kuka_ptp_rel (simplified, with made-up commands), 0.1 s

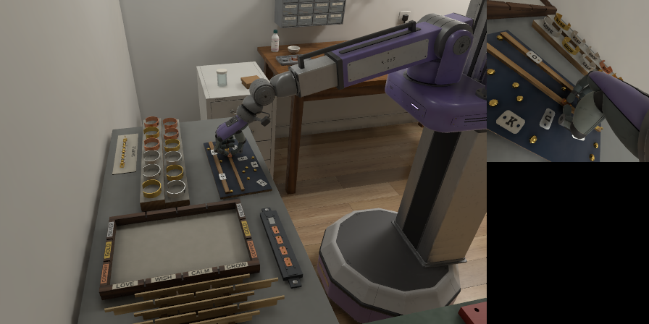R joints -4 78 101 2 -41 -3, 726 69 11, 0 0 -100, 99 10 0, 0, tips 18 36 103, 19 57 104, 6 35 82, -9 30 75, -18 31 66. Torso joints 683. Base. Camera 824 1043 652, -12 -82 -56, -99 15 -1

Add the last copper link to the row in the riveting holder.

PTP_REL {A1 -0.03, A2 0.34, A3 -0.4, A4 -0.04, A5 -0.34, A6 0.06}
SET_ring({ring_x 0.1, ring_y 0.0, ring_z -1.1})
